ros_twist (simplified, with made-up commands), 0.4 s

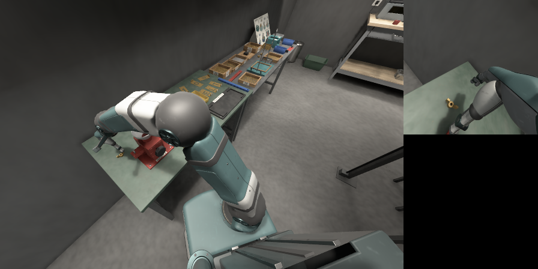R 461 477 105, 0 0 -100, 66 75 1, 96, tips 15 -13 123, 21 104 125, 4 107 125. Base. Camera 12 154 648, 59 -15 -79, -25 -97 0

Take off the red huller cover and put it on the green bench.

twist: {linear: {x: 0.002, y: -0.095, z: 0.190}, angular: {x: -0.02, y: 0.00, z: -0.10}}
gripper: {position: 0.096}
thumb: {thumb_x: 0.000, thumb_y: 0.000, thumb_z: 0.000}
index: {index_x: 0.000, index_y: 0.000, index_z: 0.000}
middle: {middle_x: 0.000, middle_y: 0.000, middle_z: 0.000}
cmd_vel: {linear: {x: 0.000, y: 0.000}, angular: {z: 0.000}}
